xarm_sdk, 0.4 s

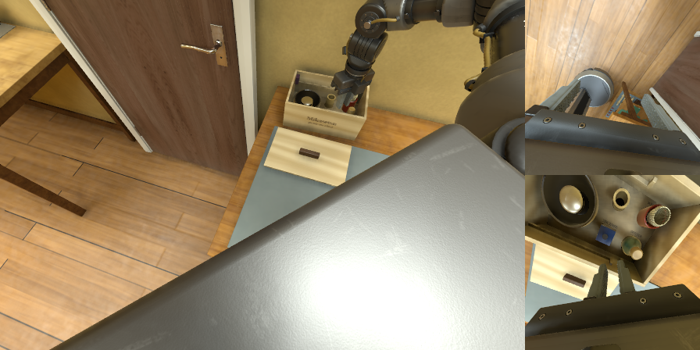R 480 -554 146, 0 0 -100, -12 -99 0, 19. L 411 371 318, 0 0 -100, 84 -54 0, 110. Base. Head -30 62. Camera 106 -32 740, 41 -23 -88, -50 -87 0
right.set_servo_cartesian([480.3, -554.1, 146.3, 180.0, -0.3, -6.7])
right.set_gripper_position(144)
left.set_servo_cartesian([411.4, 370.8, 317.7, -180.0, 0.1, 57.2])
left.set_gripper_position(850)
base.move(0.0, 0.0, 0.0)
head.move(-29.9, 62.0)

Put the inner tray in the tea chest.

right.set_servo_cartesian([385.4, -521.8, 142.6, 180.1, 0.1, 6.1])
